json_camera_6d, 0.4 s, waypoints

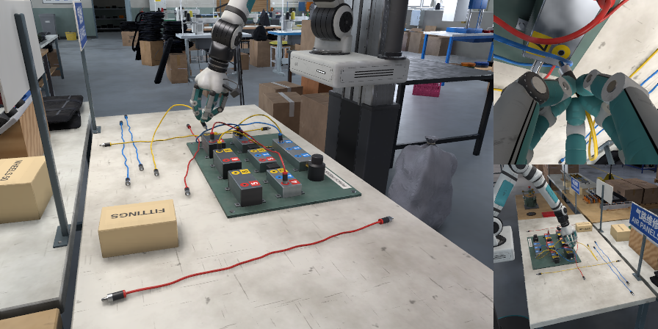R -134 -150 1187, -31 86 40, -94 -33 -1, 6, tips 0 -12 147, 12 -4 147, 7 8 147, -6 9 147, -12 -4 148. Base. Camera 437, 0 -92 -39
{"arm": {"position": [-0.134, -0.150, 1.187], "rotation": [-0.128, 0.384, -0.914, -0.943, -0.334, -0.008], "gripper": 0.006, "thumb": [0.000, -0.012, 0.147], "index": [0.012, -0.004, 0.147], "middle": [0.007, 0.008, 0.147], "ring": [-0.006, 0.009, 0.147], "little": [-0.012, -0.004, 0.148]}, "base": [0.000, 0.000, 0.000]}

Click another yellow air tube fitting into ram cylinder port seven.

{"arm": {"position": [-0.133, -0.148, 1.186], "rotation": [-0.128, 0.384, -0.914, -0.943, -0.333, -0.008], "gripper": 0.000, "thumb": [0.000, -0.010, 0.147], "index": [0.010, -0.003, 0.146], "middle": [-0.002, 0.006, 0.143], "ring": [0.002, 0.005, 0.142], "little": [-0.010, -0.004, 0.147]}, "base": [0.000, 0.000, 0.000]}
